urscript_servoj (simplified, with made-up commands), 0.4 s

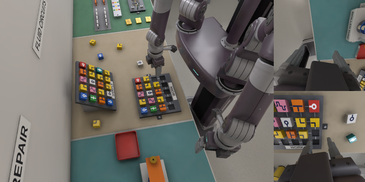R joints -25 12 35 122 8 15 16, 277 -78 78, -7 1 -100, 2 -100 -1, 50. L joints 46 11 14 124 0 32 19, 266 400 167, -1 -1 -100, 91 -42 0, 94. Torso joints 750. Base. Camera 572 498 868, -17 -52 -84, -94 34 -2
right: servoj([-0.4368, 0.2045, 0.6100, 2.1371, 0.1453, 0.2553, 0.2795])
right: rq_move(120)
left: servoj([0.8014, 0.1900, 0.2491, 2.1657, 0.0080, 0.5502, 0.3239])
left: rq_move(0)
set_torso([0.750])
set_base([0.000, 0.000, 0.0000])

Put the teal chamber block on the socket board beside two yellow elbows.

right: servoj([-0.1383, 0.1713, 0.6426, 2.2156, -0.1112, 0.3120, -0.0628])
left: servoj([0.8011, 0.1900, 0.2492, 2.1657, 0.0067, 0.5492, 0.3254])
set_base([0.000, 0.000, -0.0001])
